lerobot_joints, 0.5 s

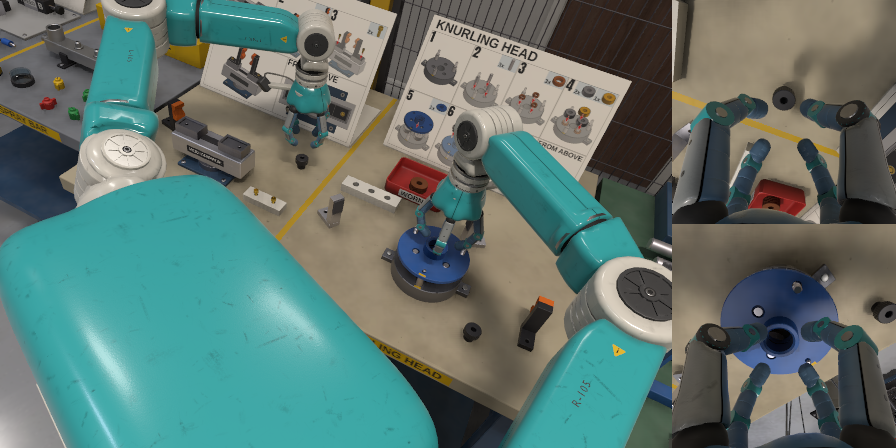R joints 102 18 -73 71 98 -93 -132, 468 36 106, 0 0 -100, -90 -44 0, 43, tips 0 -28 123, 28 0 123, 0 29 123, -27 0 123. L joints 81 83 -73 101 -80 87 128, 459 400 84, 0 0 -100, -5 100 0, 41, tips 0 28 123, 27 0 123, 0 -27 123, -27 0 123. Torso joints 368. Base. Camera -79 -217 681, 52 47 -72, 76 -64 13
{"right_j1.pos": 102.0, "right_j2.pos": 18.1, "right_j3.pos": -73.0, "right_j4.pos": 70.9, "right_j5.pos": 98.2, "right_j6.pos": -92.7, "right_j7.pos": -132.5, "right_grip.pos": 34, "right_thumb_x.pos": 0.0, "right_thumb_y.pos": -28.1, "right_thumb_z.pos": 122.8, "right_index_x.pos": 28.4, "right_index_y.pos": 0.0, "right_index_z.pos": 123.2, "right_middle_x.pos": 0.0, "right_middle_y.pos": 28.6, "right_middle_z.pos": 123.1, "right_ring_x.pos": -27.4, "right_ring_y.pos": 0.0, "right_ring_z.pos": 122.9, "left_j1.pos": 81.2, "left_j2.pos": 83.3, "left_j3.pos": -73.0, "left_j4.pos": 101.1, "left_j5.pos": -79.5, "left_j6.pos": 86.9, "left_j7.pos": 128.2, "left_grip.pos": 33, "left_thumb_x.pos": 0.0, "left_thumb_y.pos": 27.6, "left_thumb_z.pos": 123.3, "left_index_x.pos": 27.4, "left_index_y.pos": 0.0, "left_index_z.pos": 123.0, "left_middle_x.pos": 0.0, "left_middle_y.pos": -27.2, "left_middle_z.pos": 122.9, "left_ring_x.pos": -27.2, "left_ring_y.pos": 0.0, "left_ring_z.pos": 122.9, "t1.pos": 368.0, "forward.pos": 0.0, "left.pos": 0.0, "turn_left.pos": 0.0}

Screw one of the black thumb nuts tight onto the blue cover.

{"right_j1.pos": 98.1, "right_j2.pos": 40.5, "right_j3.pos": -70.8, "right_j4.pos": 92.0, "right_j5.pos": 101.0, "right_j6.pos": -95.1, "right_j7.pos": -137.8, "right_grip.pos": 37, "right_thumb_x.pos": 0.0, "right_thumb_y.pos": -30.0, "right_thumb_z.pos": 122.8, "right_index_x.pos": 29.4, "right_index_y.pos": 0.0, "right_index_z.pos": 123.2, "right_middle_x.pos": 0.0, "right_middle_y.pos": 29.6, "right_middle_z.pos": 123.1, "right_ring_x.pos": -29.9, "right_ring_y.pos": 0.0, "right_ring_z.pos": 122.9, "left_j1.pos": 78.9, "left_j2.pos": 82.8, "left_j3.pos": -74.1, "left_j4.pos": 101.9, "left_j5.pos": -81.3, "left_j6.pos": 83.7, "left_j7.pos": 131.4, "left_grip.pos": 33, "left_thumb_x.pos": 0.0, "left_thumb_y.pos": 27.8, "left_thumb_z.pos": 123.4, "left_index_x.pos": 27.5, "left_index_y.pos": 0.0, "left_index_z.pos": 122.9, "left_middle_x.pos": 0.0, "left_middle_y.pos": -27.6, "left_middle_z.pos": 123.0, "left_ring_x.pos": -27.5, "left_ring_y.pos": 0.0, "left_ring_z.pos": 123.0, "t1.pos": 365.9, "forward.pos": 0.3, "left.pos": 0.0, "turn_left.pos": 0.0}
